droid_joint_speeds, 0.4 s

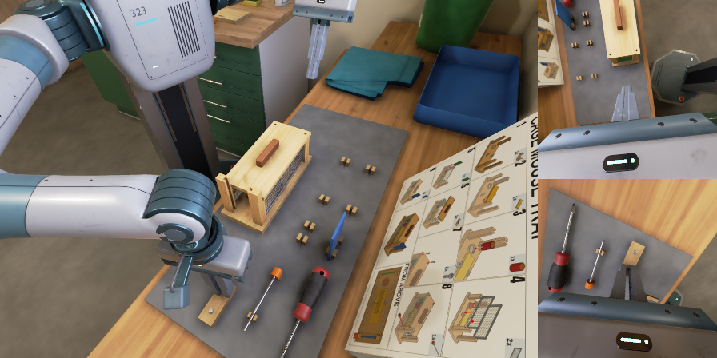R joints 87 38 -90 88 -93 87 -76, 674 -237 836, 0 0 -100, -81 -59 0, 8. L joints 117 63 -101 137 -74 71 4, 437 214 995, 12 -32 -94, -93 -36 0, 0. Torso joints 618. Base. Camera 904 -270 1362, -55 38 -75, 63 78 -7

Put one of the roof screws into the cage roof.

[0.28, -0.09, 0.13, 0.12, 0.22, 0.30, -0.26, 1.00, 0.00, 0.00, 0.00, 0.00, 0.00, 0.00, 0.00, 1.00, 0.000, 0.000, 0.000, 0.000]
